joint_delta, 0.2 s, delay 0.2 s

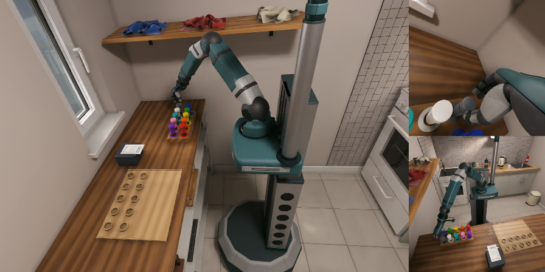R joints 44 43 93 7 0, 531 -441 136, 0 0 -100, 71 -70 0, 40, tips 15 19 125, 21 74 126, 4 74 125. Torso joints 727. Base. Camera 118 817 870, 16 -76 -62, -99 -13 -10

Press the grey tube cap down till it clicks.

R500500500500500473t501515499i500487500m500488500 B500500500
